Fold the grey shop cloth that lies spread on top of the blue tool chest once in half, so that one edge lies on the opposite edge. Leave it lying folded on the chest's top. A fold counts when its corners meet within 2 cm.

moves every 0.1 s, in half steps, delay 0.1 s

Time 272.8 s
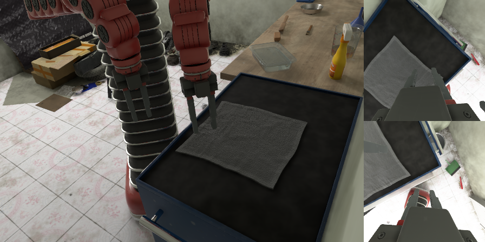C538 R462609397504600496409502459028e422534434 L504614383507598481403502476037e501540446

R571572502489450492500 L603550432461482489500
R572574501487448493500 L602552431460482487500
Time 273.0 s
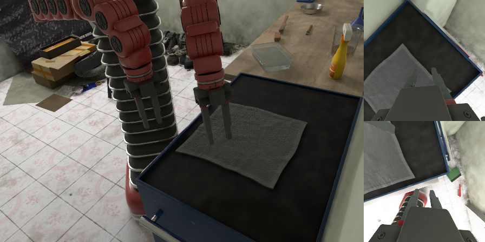C538 R468616397506600494416502446028e427538435 L513618377511595471404502471037e505543447

R567576504489446492500 L597556435460480487500
R564574503487446493500 L588558440460480487500
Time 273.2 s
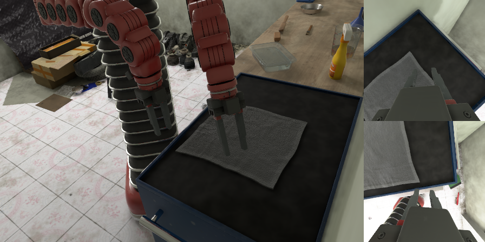C538 R474622397509599493426502433028e431543435 L522623371516591461406502465037e507547446

R549564504490458494500e535542503 L570552453468484489500
R536550504e532534502 L550540466
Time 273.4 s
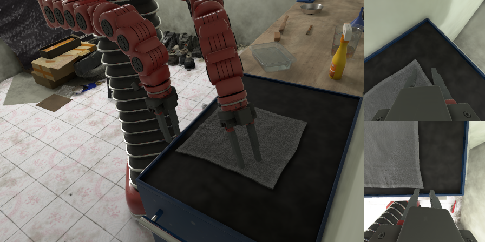C538 R480629397512599491438501422028e435548436 L530629365522585453409501459037e509551445

R516532505 L529528481
R505514502 L515514495
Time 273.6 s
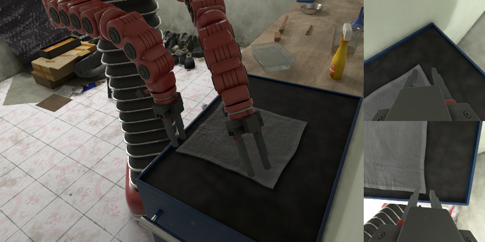C538 R483634398514599491443500418028e438550436 L534632362524583449410500457037e510555444

hold
hold
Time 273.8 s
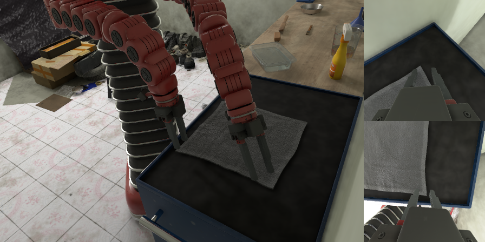C538 R484635397514599491443500418028e439552437 L536634362524582449410500457037e511558443

hold
hold
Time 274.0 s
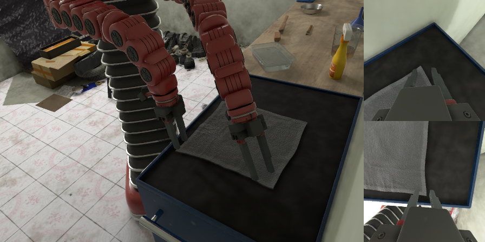C538 R484635397514599490443500418028e439552437 L536634362525582449410500457037e511558443

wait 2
R497494504 L494494505
hold
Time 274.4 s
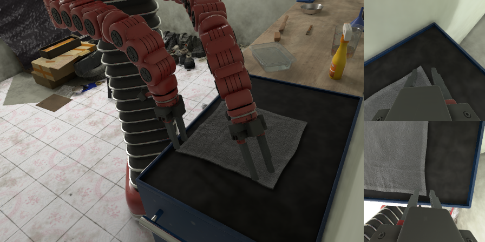C538 R484635397514599490443500418028e439552437 L536634362525582449410500457037e511558443

R496494504
hold
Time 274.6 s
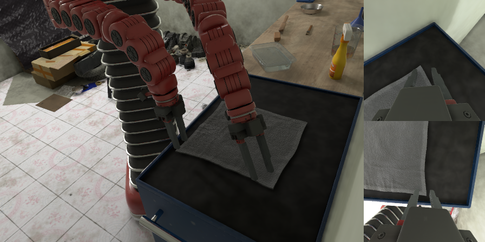C538 R484634397514599490443500418028e439552437 L535634362525582449410500457037e510557443

R497496504
hold
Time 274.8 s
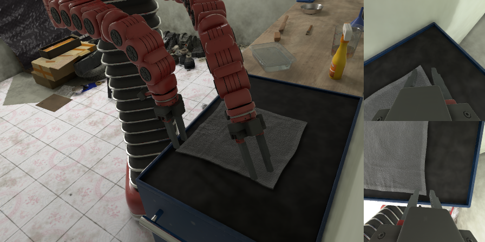C538 R484634397514599490443500418028e438551437 L535634362525582449410500457037e510557443

hold
R500508504 L499506503
R502520504 L502518504
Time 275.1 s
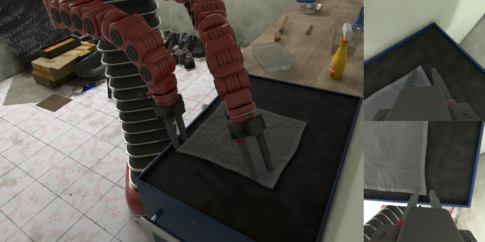C538 R484634397514599490443500418028e438551437 L535634362525582449410500457037e510557443

R502532504 L504530503
R501536502 L504536503
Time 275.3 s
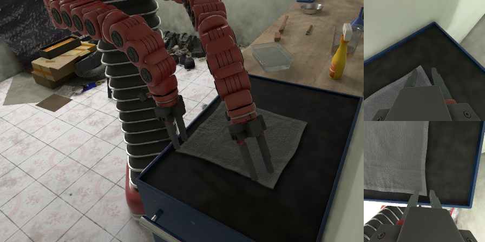C538 R484636398514599490443500418028e439553437 L536635362525582449410500457037e511558443

R499532503 L502534504
R500526504 L499526503
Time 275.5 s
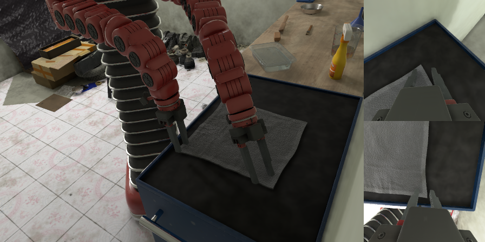C538 R485639397514599490443500418028e440555437 L537638362525582449410500457037e511562443

R496518502 L501512502
R497512504 L496506502
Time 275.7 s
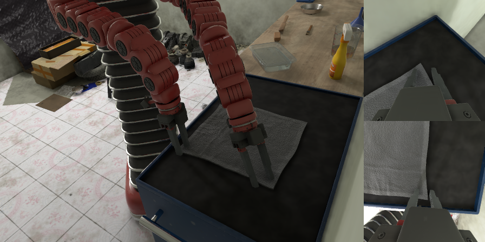C538 R485642398514599490443500418028e441558437 L537642362524582449410500457037e510564443

hold
hold
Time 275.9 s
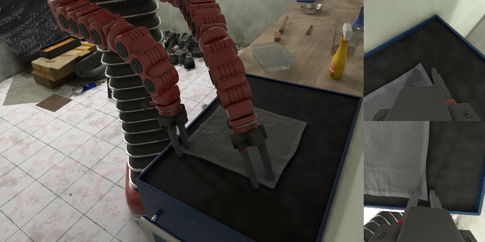C538 R485643398514598490443500418028e441559437 L537642362525582448410500457037e510566443

R497502504500500500497 L496500502500500500497
R497500504 L496498502
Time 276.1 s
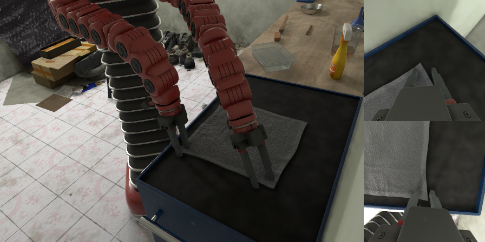C538 R485643398514598490443500418028e441559437 L537642362525582448410501457037e510566443

hold
L497498504499500503497
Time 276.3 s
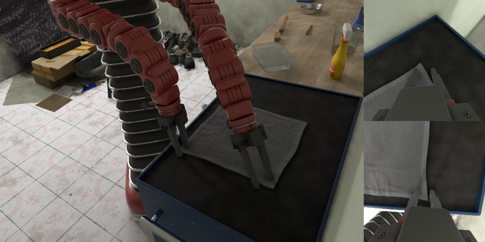C538 R485643398514598490443500418028e441559437 L537642362525582448410501457035e510566443

hold
R497500504500500500497 L496498504499500503497
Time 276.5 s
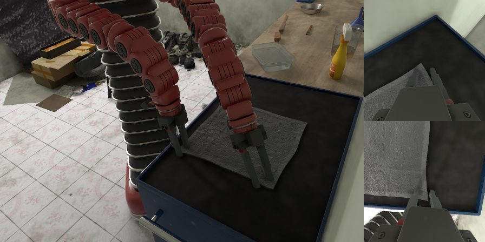C538 R485643398514598490443500418026e441559437 L537642362525582448410501457032e510566443

R495500503500500500497 L495498503500500500500
R495500503500500500497 L495498503500500500497
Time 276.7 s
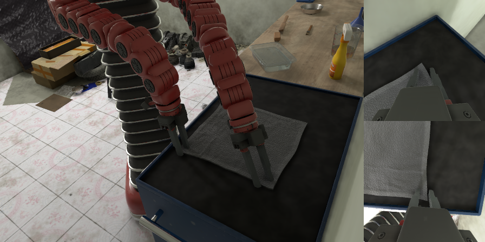C538 R485643398514598490443500418023e441559437 L537642362525582448410500457029e510565443

R494500501498500501497
R496500502498500501497 L495498503500500500497
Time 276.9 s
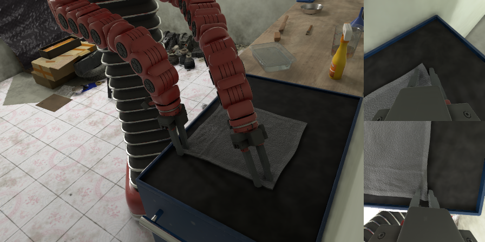C538 R485643398515598490443500418020e440559437 L537642362525582448410500457026e510565443

R496500502500500500497
R496500502500500500497 L494498501500500500497
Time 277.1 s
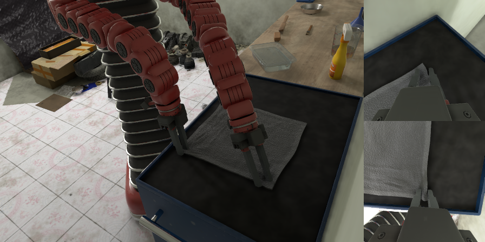C538 R485643398514598490443500418017e441558437 L537642362525582448410500457023e510565443

R496500502500500500497
R496500502500500500497 L494498501498500501497
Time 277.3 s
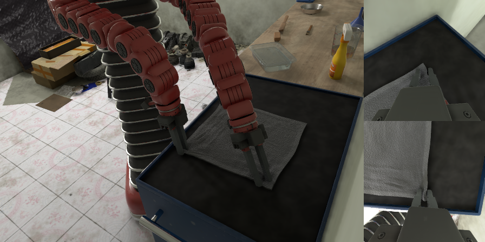C538 R485643398514598490443500418014e441559437 L537642362525582448410501457020e510565443

R496500502500500500497
R497500504500500500497 L496498502501500502497
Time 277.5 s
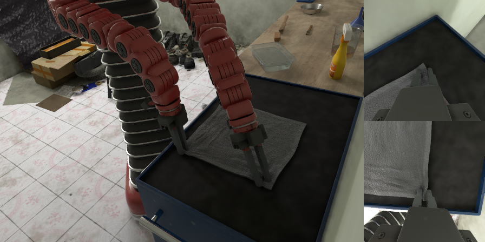C538 R485643398514598490443500418011e441559437 L537642362525582448410501457017e510565443

hold
R495500503498500501497 L494498501500500500497
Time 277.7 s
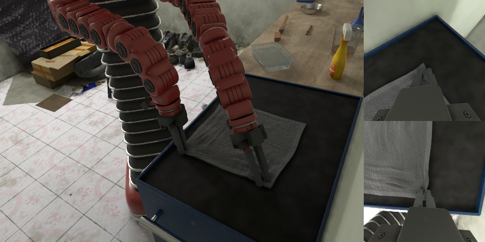C538 R485643398514598490443500418007e441559437 L537642362525582448410500457014e510565443

hold
L497498504500500500497
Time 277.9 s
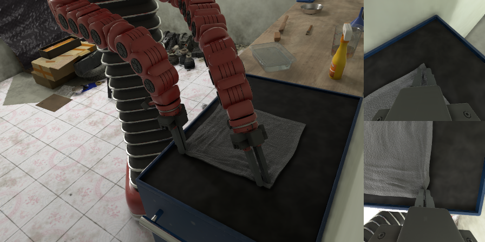C538 R485643398514598490443500418004e441559437 L537642362525582448410500457011e510565443

hold
L496498502500500500497
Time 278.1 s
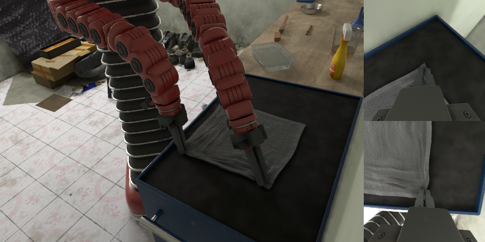C538 R485643398514598490443500418004e441558437 L537642362525582448410500457007e510565443

R497500504500500500507
hold
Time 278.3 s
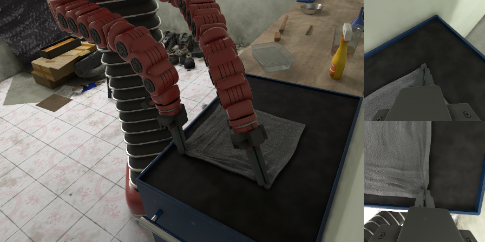C538 R485643398514598490443500418004e441558437 L537642362525582448410500457003e510565443

R499498503 L497496504
R502488508 L499486507499500503500
